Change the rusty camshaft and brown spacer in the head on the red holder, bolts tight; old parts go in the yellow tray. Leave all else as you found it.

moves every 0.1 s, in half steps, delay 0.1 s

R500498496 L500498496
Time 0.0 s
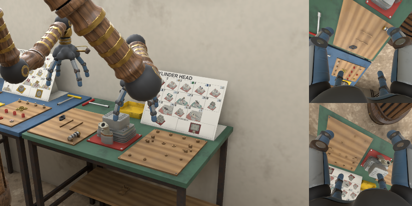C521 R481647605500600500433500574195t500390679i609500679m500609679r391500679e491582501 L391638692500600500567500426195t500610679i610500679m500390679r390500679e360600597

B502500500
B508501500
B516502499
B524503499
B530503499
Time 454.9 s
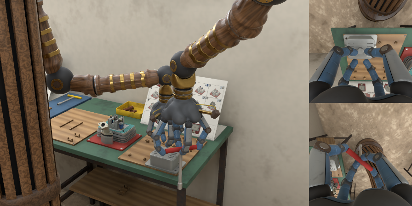C521 R522641512500600500404500473103t500439678i514500678m500561678r487500678e557506439 L512674587500600500404500473033t500529677i524500676m500476676r475500676e407607587

L498500500t500501501i506500502
L498500500
hold
hold
L496512500
L496524500
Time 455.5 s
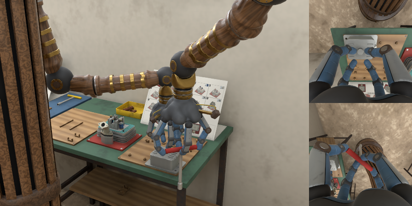C521 R522641512500600500404500473103t500439678i514500678m500561678r487500678e557506439 L512675587500600500404500473041t500531678i531500679m500470679r470500679e407607587

L496526498
L498522498500500500500
L498520500
L498518500
L496510500
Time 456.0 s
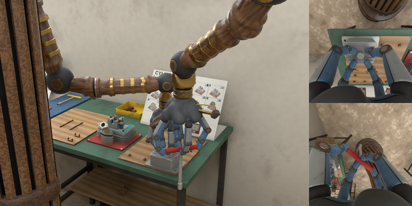C521 R522641512500600500404500472103t500439678i514500678m500561678r487500678e557506439 L512682586500600500404500473041t500531678i531500679m500470679r470500679e407607587

hold
Lr499500500
Lt500498500i498500500m500502500r502500500
Lt500492500i492500500m500508500r508500500
Lt500489500i489500500m500512500r511500500
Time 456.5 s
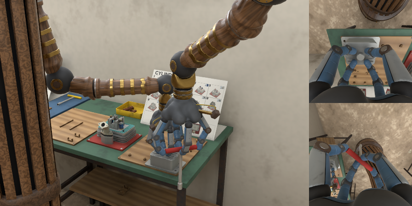C521 R522641512500600500404500473103t500439678i514500678m500561678r487500678e557506439 L512682586500600500404500473036t500528679i528500679m500472679r472500679e407607587

Lt500489500i488500500m500512500r512500500
Lt500489500i488500500m500511500r512500500
Lt500496497i494500496m500507496r506500496
Lt500486489i479500485m500522485r521500485
Lt500477482i467500473m500534472r534500473
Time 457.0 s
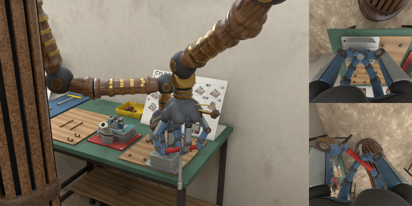C521 R522641512500600500404500473103t500439678i514500678m500561678r487500678e557506439 L512682586500600500404500473020t500520679i520500679m500481679r480500679e407607587

Lt500475483i465500474m500536473r535500474
L496492500m500534475
L496484500
L498474500
L500470500
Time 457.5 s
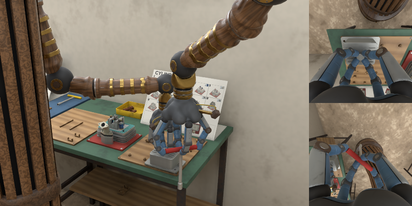C521 R522641512500600500404500472103t500439678i514500678m500561678r487500678e557506439 L512680586500600500404500473018t500520677i520500677m500481678r481500678e407607587

L498470500
L498474500
L498482500e508498494
hold
L498494500
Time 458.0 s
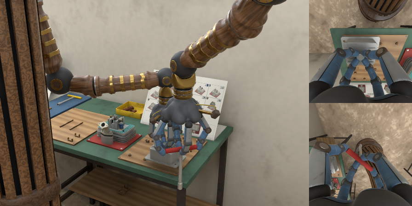C521 R522641512500600500404500472103t500439678i514500678m500561678r487500678e557506439 L512675586500600500404500473018t500520677i520500677m500481678r481500678e407607586

hold
hold
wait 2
Li466501475m499534475
Le506500512
hold
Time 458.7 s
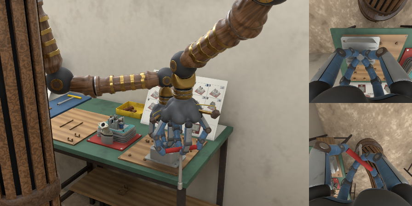C521 R522641512500600500404500472103t500439678i514500678m500561678r487500678e557506439 L512675586500600500404500473018t500520677i520500677m500481677r481500678e407607587

Le504498514
hold
L496496500e506498514
Le506498516
hold
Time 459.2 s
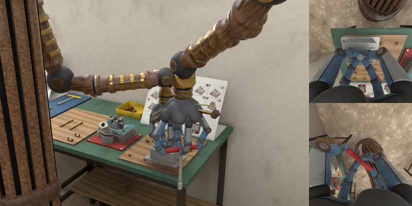C521 R522641512500600500404500473103t500439678i514500678m500561678r487500678e557506439 L512675587500600500404500472018t500520677i519500677m500481677r481500678e407607590

Le506498514
hold
Le506496518
Li466502475
Le508496520
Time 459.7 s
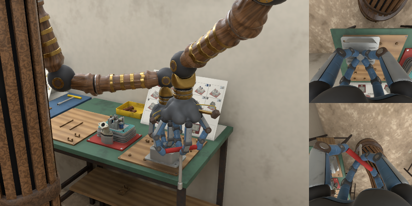C521 R522641512500600500404500473103t500439678i514500678m500561678r487500678e557506439 L512675587500600500404500472018t500520677i519500677m500481677r481500678e407607594

hold
Le508496522
hold
Le508496524
Le508496528
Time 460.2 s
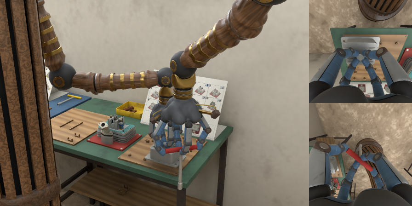C521 R522641512500600500404500472103t500439678i514500678m500561678r487500678e557506439 L512675586500600500404500473018t500520677i520500677m500481677r481500678e408606598

Le508494528
Le510492526
L498496500e510492528
Le510492530
Le510492532
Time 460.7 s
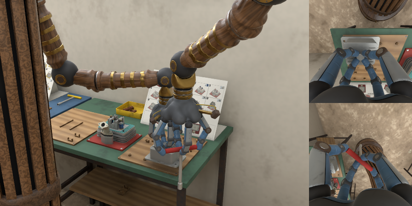C521 R522641512500600500404500472103t500439678i514500678m500561678r487500678e557506439 L512675586500600500404500473018t500520677i519500677m500481677r481500678e409605605

Le511490534
Le513488536
Le515486538
Le515486540
Le517484542
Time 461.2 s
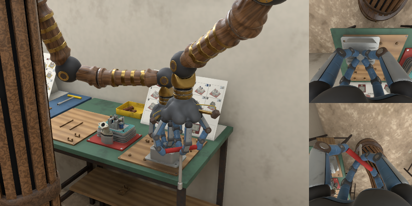C521 R522641512500600500404500472103t500439678i514500678m500561678r487500678e557506439 L512675586500600500404500473018t500520677i520500677m500481677r481500678e411603614

Le517482542
Le519480542
Le521478544
Li466503476m498534475r534499475e521476544
Le523476542
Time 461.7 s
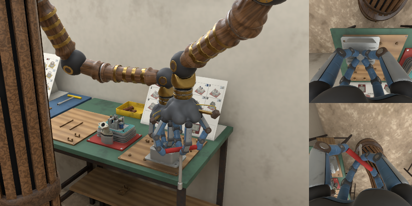C521 R522641512500600500404500473103t500439678i514500678m500561678r487500678e557506439 L512675586500600500404500473018t500520677i520500677m500481677r481500678e415598625

Le525474542
L496490502e523474540
L492470506e512480530
L484452512e496490524
L467448535e470496528
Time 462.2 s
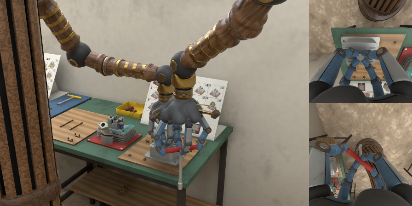C521 R522641512500600500404499472103t500439678i514500678m500561678r487500678e557506439 L511670588500600500404500473018t500520677i520500677m500481677r481500677e417593634

L447454557e451492543
L435462571e451468579
L429468579e447460587
L425472585e433468567
L425470583e425474551
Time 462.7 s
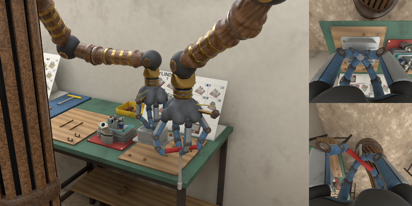C521 R522641512500600500404500473103t500439678i514500678m500561678r487500678e556506439 L494660607501600500404501473018t500520677i519500677m500481677r481500677e399587652

L423470583e423474547
L423470583e423470545
L425470583e423466541
L425470585e423462537
L425470585e420460533
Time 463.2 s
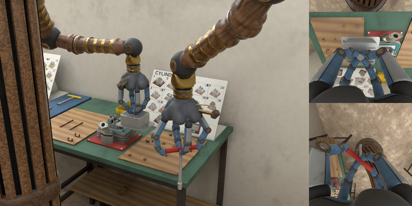C521 R522641512500600500404500473103t500439678i514500678m500561678r487500678e556506438 L474653630501600500404501473018t500520677i520500677m500481677r481500677e375578664

L425470585e422458529
L425470583e424456525
L429474577e428460515
L443494561e442486495
L459516541e464502487
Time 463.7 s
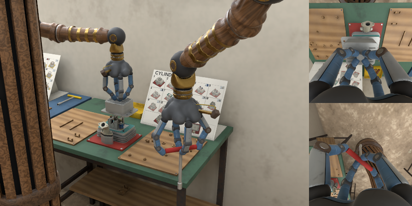C521 R521641512500600500404500473103t500439678i514500678m500561678r487500678e556506438 L456647651501600500404501473018t500520677i520500677m500481677r481500677e353569668

L478534522
L492544508
L498550500
L498548498
L498540500
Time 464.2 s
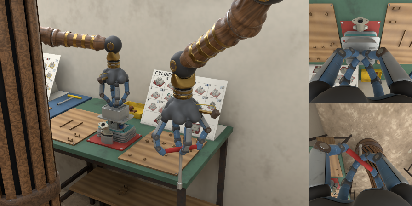C521 R522641512500600500404500472103t500439678i514500678m500561678r487500678e557506439 L454660654500600500404500473018t500520677i520500677m500481677r481500677e351572665

L498530500500500500500
L496516498
L498504498
hold
L498498500
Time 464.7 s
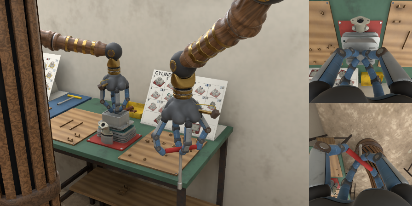C521 R522641512500600500404500473103t500439678i514500678m500561678r487500678e556506439 L453665654500600500404500473018t500520677i520500677m500481677r481500677e352574664

hold
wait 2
L500508498500498500500
L500518498
L498518498
L498512500502500500500
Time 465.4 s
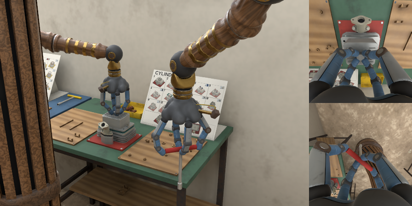C521 R522641512500600500404500473103t500439678i514500678m500561678r487500678e556506439 L454669654500600500404499472018t500520677i520500677m500481677r481500677e353575663

L498506500
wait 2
L498504498t500487493i482502489m498518489r519500489
Lt500501500i499500500m500501500r501500500
Li501500500m500499500r499500500
Lt500501500i501500500m500499500r499500500
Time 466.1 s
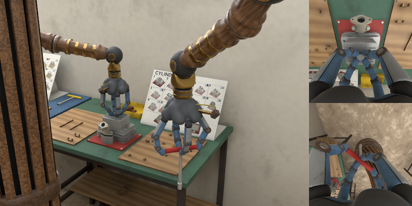C521 R522641512500600500404500472103t500439678i514500678m500561678r487500678e557506439 L454669654500600500404500472022t500522678i521500678m500479678r479500678e353575663

Lt500501500i502500500m500498500r498500500
Lt500502500i503500500m500497500r498500500
Lt500509500i509500500m500490500r491500500
Lt500511501i511500501m500488501r488500501
Lt500512502i511500502m500488502r487499502
L496502500t500509502i509500502m500490502r490499502
L496492500t500504502i505500502m500495502r495500502
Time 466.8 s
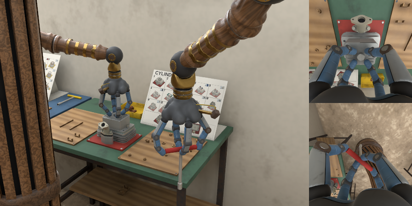C521 R522641512500600500404500473103t500439678i514500678m500561678r487500678e557506439 L454669654500600500404500472043t500532678i531500678m500469678r468500678e353575663

L496472500t500496499i495500498m500505498r506500498
L494446502t500486495i481500492m500519492r520500492
L486426502t500479489i470500484m500530484r530500484
L464430509t500505502i507500503m500493503r493500503
L430450517i517500508
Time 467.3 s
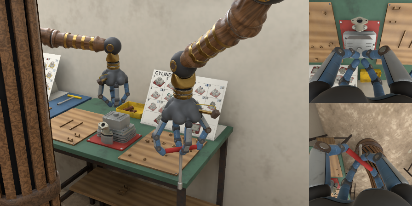C521 R522641512500600500404499472103t500439678i514500678m500561678r487500678e556506439 L450655655500600501404500472013t500519672i513500670m500487670r487500670e347570665

R490494512500496500500e500514502 L402472525
R483486534500486500500e498536504 L388490530
R471480562500474500500e504558522 L382502530
R461472591500464498500e531550574 L384504532
R454468609500458498500e552532627 L386504532
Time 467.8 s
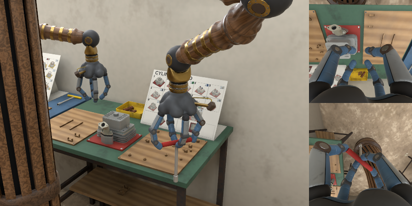C521 R516637525500600500411500455103t500439678i514500678m500561678r487500678e559515445 L421652663500600501404500472046t500533679i533500679m500467679r467500679e320557660

R452466615500456500500e552514655 L386504532
R452466617500454500500e544504659 L386504532498500500500
R450464615500452500500e530500664 L384502530
R448464613500454500500 L388500528e440422481
R450464613502454500500 L398500522e462392517
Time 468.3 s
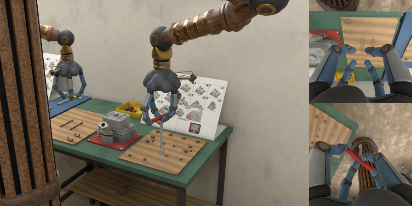C521 R504628557500600499438499421103t500439678i514500678m500561678r487500678e570517489 L390653673500600500404500472046t500533679i533500679m500467679r467500679e298539650

R452468615502452500500 L418500519e485390536
R454474615502452502500 L444498515e499414536
R454482617502452502500 L468498508e504448526
R452488617502452500500
R450492615502450500500
